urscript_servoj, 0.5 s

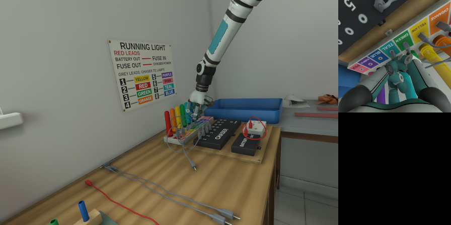R joints 22 48 88 16 28 -38, 692 -222 72, 31 1 -95, 95 4 31, 23, tips 0 30 93, 9 1 145, 10 -6 122, 6 -15 111, -8 1 145. Torso joints 660. Base. Camera 308 489 319, 59 -77 -24, -80 -58 -13
servoj([0.3884, 0.8373, 1.5353, 0.2802, 0.4942, -0.6595])
rq_move(218)
set_thumb([0.000, 0.030, 0.093])
set_index([0.009, 0.001, 0.145])
set_middle([0.010, -0.006, 0.122])
set_ring([0.006, -0.015, 0.111])
set_little([-0.008, 0.001, 0.145])
set_torso([0.660])
set_base([0.000, 0.000, 0.0000])

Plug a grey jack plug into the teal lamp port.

servoj([0.3920, 0.8503, 1.5523, 0.2951, 0.4695, -0.6795])
rq_move(216)
set_thumb([0.000, 0.028, 0.100])
set_index([-0.001, -0.001, 0.140])
set_middle([0.006, -0.009, 0.116])
set_ring([0.013, -0.018, 0.100])
set_little([0.002, 0.000, 0.140])
set_torso([0.659])
set_base([0.000, 0.000, -0.0001])
